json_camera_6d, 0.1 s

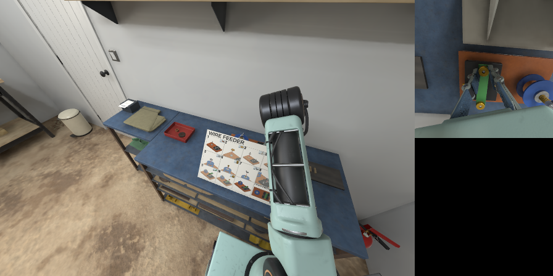R 358 90 833, -2 72 69, -100 -6 3, 26. Base. Camera 1542, 0 -70 -71
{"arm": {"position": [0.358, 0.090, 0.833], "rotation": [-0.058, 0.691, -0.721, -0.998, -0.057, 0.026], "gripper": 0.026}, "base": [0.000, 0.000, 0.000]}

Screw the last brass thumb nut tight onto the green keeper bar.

{"arm": {"position": [0.357, 0.090, 0.833], "rotation": [-0.058, 0.691, -0.721, -0.998, -0.057, 0.026], "gripper": 0.037}, "base": [0.000, 0.000, 0.000]}
